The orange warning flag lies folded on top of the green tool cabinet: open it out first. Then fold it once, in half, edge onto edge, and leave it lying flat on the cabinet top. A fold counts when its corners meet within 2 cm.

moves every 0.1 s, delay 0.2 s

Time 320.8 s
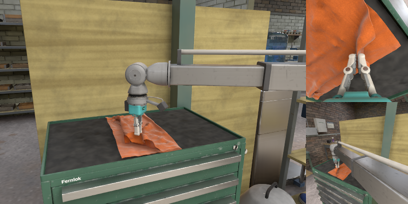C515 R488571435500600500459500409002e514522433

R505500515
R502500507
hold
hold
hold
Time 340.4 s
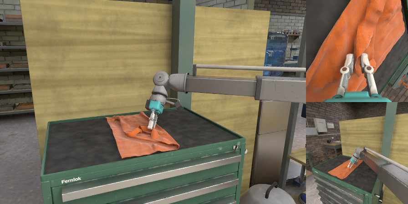C515 R499577458476582448466443425016e534537475

hold
hold
R502495503496500502500
R504490506491500504500
R505485510488500505500
R505482511486500506500
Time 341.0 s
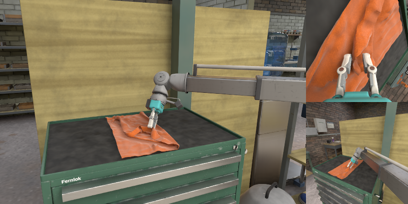C515 R499575459474578443468437429020e536537478

R504484510488500505500
R502489506493500504500
R501495502497500502500
hold
hold
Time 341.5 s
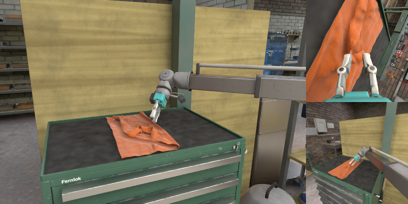C515 R501569463468564431474423441020e540537487

hold
R500497500
R500491500e500491500
R500482500e500484501
R500476500e500479501
R500474500e500478501
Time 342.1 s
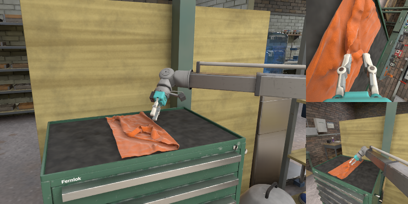C515 R501565463468564430473423441020e540533487

R500475500e500478501
R500480500e500480499
R500489500e500489499
hold
R500501500
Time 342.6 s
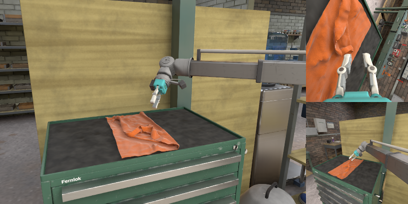C515 R501554463468564431473424441020e540522487

hold
hold
R499505498503500498500
R498510495507500497495
R496515492512500495500
R495519491515500493492
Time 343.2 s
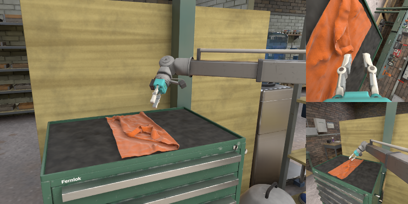C515 R501555463469566432472425440020e540523486

R493521489518500492500
R493520488520500492497
R494518488520500491500
R494515489520500491500
R493513488520500491500
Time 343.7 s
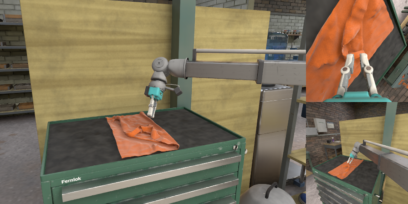C515 R498566457481589458464454419009e530523468

R494509488520500491492
R495506490518500492500
R496503492514500494500
R497501494510500496500
R498500497507500497500
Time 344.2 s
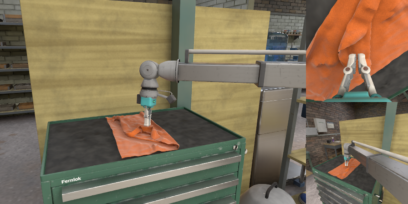C515 R494571451496600492459491409000e520523448

R499499498
hold
hold
hold
R500502500
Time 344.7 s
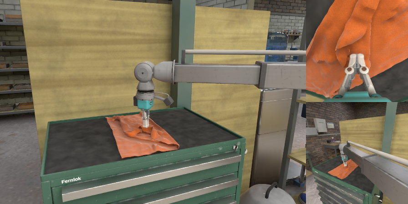C515 R493571450500600500459500409000e518523445

R500509500e501509500
R500517500e500517500
R500521500e500521500
R500518500e500519500
R500511500e500512500
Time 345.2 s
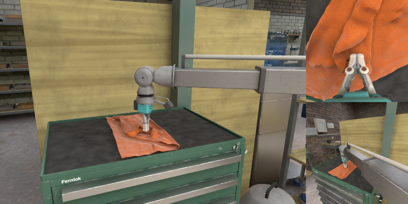C515 R493578450500600500459500409000e518529445

hold
hold
hold
hold
R502500503
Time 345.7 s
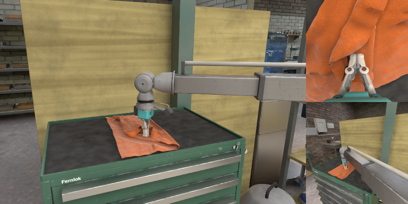C515 R493581450500600500459500409000e518532445

R504500507
R505500511
R506500512
R507500513
R507500513
R505500511
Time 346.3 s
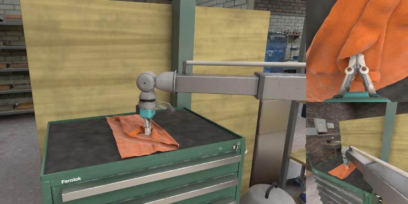C515 R496581454500600500459500409000e521532450

R504500508
R502500504
hold
hold
hold
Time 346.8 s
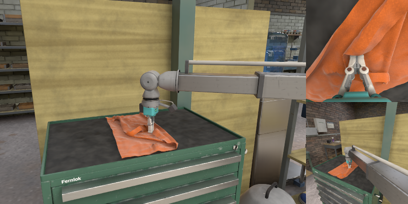C515 R498581459500600500459500409000e523532453

R502500502
R504500505
R505500507
R504500507
R504500507
R504500506
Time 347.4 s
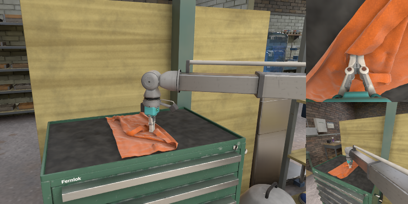C515 R500581461500600500459500409000e524532455

R502500504
hold
R500500500
hold
hold
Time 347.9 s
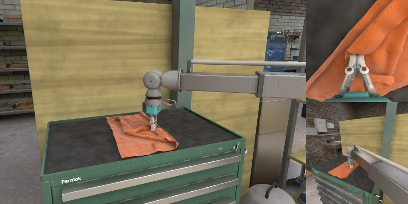C515 R501581463500600500459500409000e525532457

R500500499504500499500
R500500499507500497500
hold
hold
hold
R500499500
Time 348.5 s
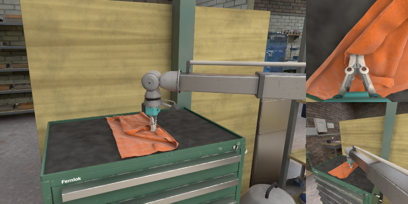C515 R501581463503600506459507409000e524532454

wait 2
R500500500
R500502500
hold
R500501500
hold
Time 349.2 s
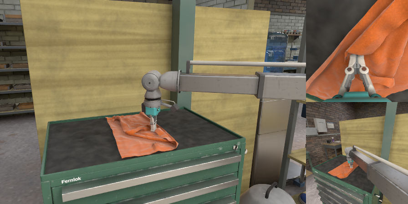C515 R501581463503600506459507409000e524533454

hold
hold
R500501500
hold
R500501500
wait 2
R501501502500500500512
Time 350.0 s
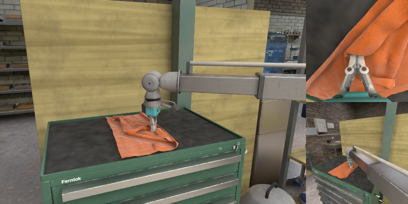C515 R501581463503600506459507409000e524533454

R502501505500500500523
R503501507
R503501507
hold
hold
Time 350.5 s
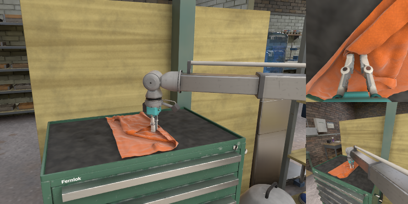C515 R502581465502600506459506409019e525533456

R500501501
hold
hold
hold
hold
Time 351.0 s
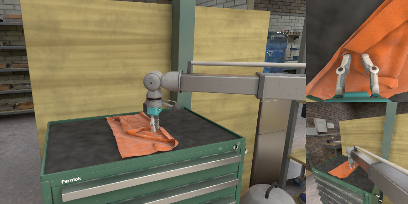C515 R502581465502600505459506409023e525533457

R500501501
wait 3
R501502503501500500506
R501502504501500500513
R501501505
R501501505
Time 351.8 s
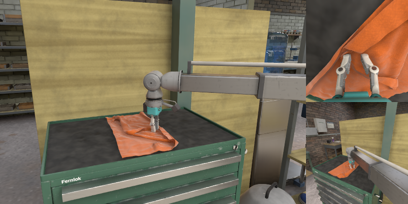C515 R502582466502600506459506409025e526533457

hold
hold
hold
hold
R500497500
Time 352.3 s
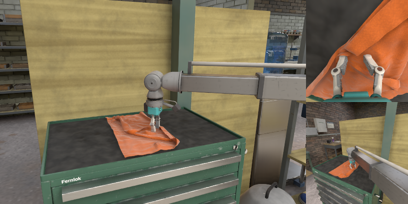C515 R503582467502600506459507409036e526533458

R500491500e500491500
R500483500e500484500
R500479500e499479500
R500481500e499481500
R500488500e500488500
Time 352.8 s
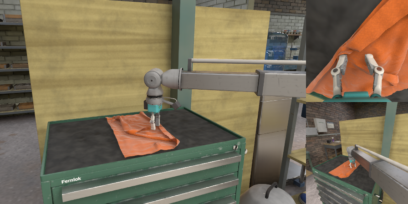C515 R503577467502600506459507409036e526527458

hold
hold
hold
hold
R501500502500504500497
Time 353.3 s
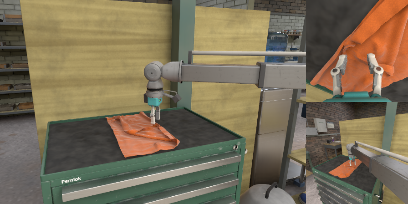C515 R503573467502600507459507409037e526524458

R501500504499509501492
R502500506498513501500
R502500508498516502488
R502500510498519502500
R503500511498520502492
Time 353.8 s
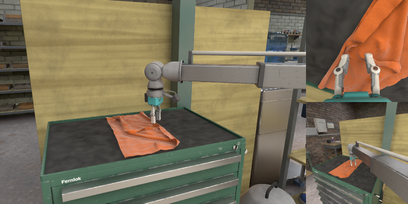C515 R503573470502600504442504418026e527524461

R502500510498518501500
R502500507498515501497
R501500505499511501500
R501500503499507501500
hold
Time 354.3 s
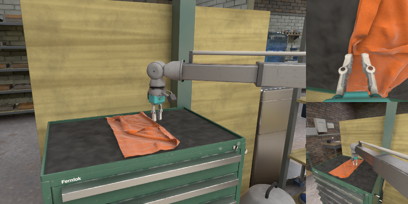C515 R504573474500600500421500439016e528524466

hold
hold
R500502500
R500507501e499507500
R500512500e500512500
R500512500e500512499
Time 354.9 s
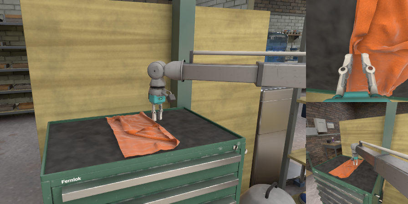C515 R504574475499600500419499442016e529525467

hold
hold
hold
R502500499
R503500498
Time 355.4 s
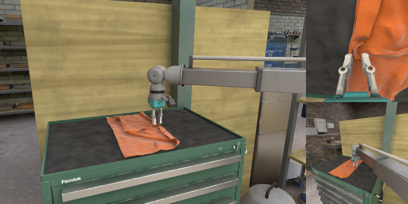C515 R504577475499600500419499442016e529528467

hold
hold
hold
R500501500
R500504500e499504500
R500507500e499507500
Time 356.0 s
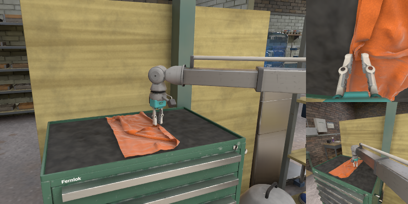C515 R505578474499600500419499442016e530529467

hold
R500501500
hold
hold
R500500500500500500484
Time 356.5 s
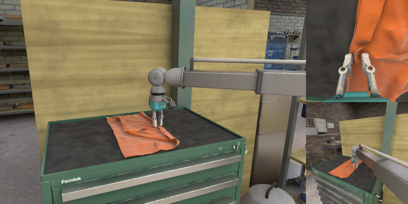C515 R505579474499600500419499442016e530531467

hold
hold
hold
hold
hold
hold
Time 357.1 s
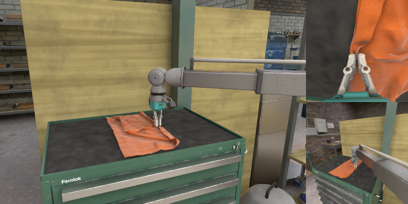C515 R505579474499600500419499442003e530531467

hold
R500498500
R500493500e499493499
R500484500e500485499
R501478500e500479499
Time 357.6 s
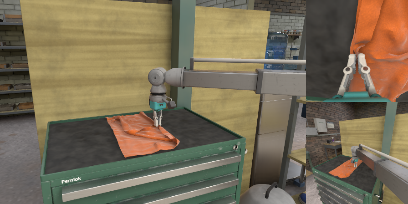C515 R505579474499600500419499442003e530529467

R501477500e500478500
R500481500e499481500
R500489500e499489500
hold
hold
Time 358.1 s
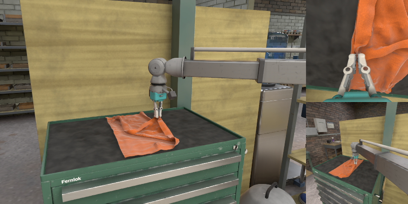C515 R505568474499600500419499442003e530519467

hold
hold
R497499498503499497500
R495499495505498493500
R491498489508496490500
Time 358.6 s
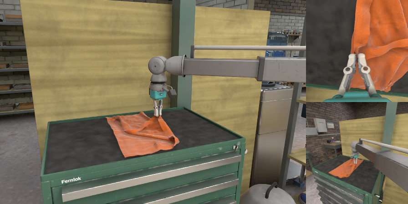C515 R505568474499600500419499442003e530520467

R489497485511494487500
R487494481512493486500
R484492478512492487500
R483490474512491488500
R481489471512490488500
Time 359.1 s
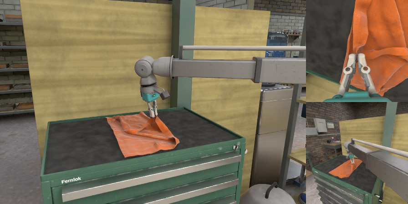C515 R499566467520596519428528436003e512519450

R480488468512489490500
R480488467511489492500
R481488465510488493500
R481490463509488494500
R483496460502489497500
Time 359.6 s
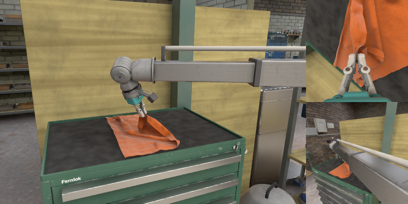C515 R488560450531584544449554433003e497519423

R487504459494490500500
R491511463489492504500
R494514468486494508500
R496515476484496510500
R498513483482498511500
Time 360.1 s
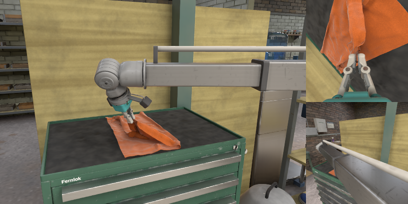C515 R481561430524585547463553424003e494519407

R499511488482500510500
R499508490482500508500
R499505493483500507500
R499503496485500505500
R500501498489500503500
